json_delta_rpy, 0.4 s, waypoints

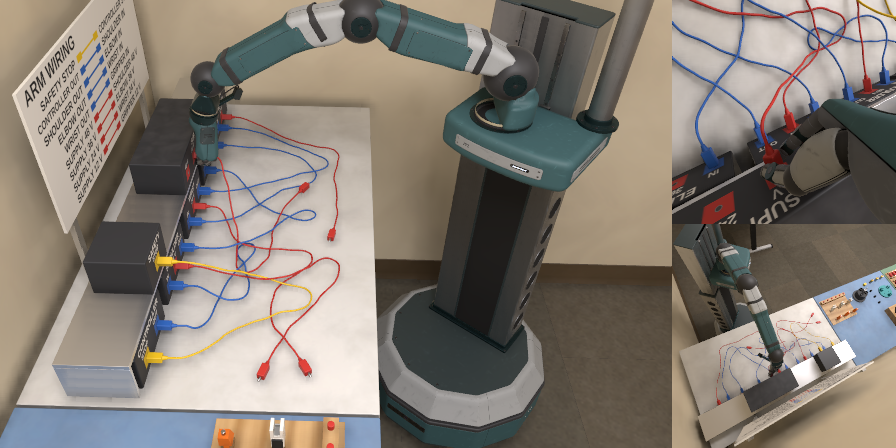R 472 -572 941, -15 -68 -71, 45 60 -67, 3, tips 21 35 124, 15 61 126, 7 45 63. Base. Camera 1208 478 1814, -58 -48 -66, -65 76 1

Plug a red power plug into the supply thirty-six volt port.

{"arm": {"position": {"x": 0.8, "y": -1.3, "z": -1.1}, "rotation": {"roll": 0.0, "pitch": 0.0, "yaw": -0.1}, "grip": 0.22, "thumb": {"thumb_x": -4.8, "thumb_y": -13.8, "thumb_z": -0.1}, "index": {"index_x": 0.0, "index_y": 11.4, "index_z": -1.0}, "middle": {"middle_x": 0.0, "middle_y": -1.0, "middle_z": 7.0}}}
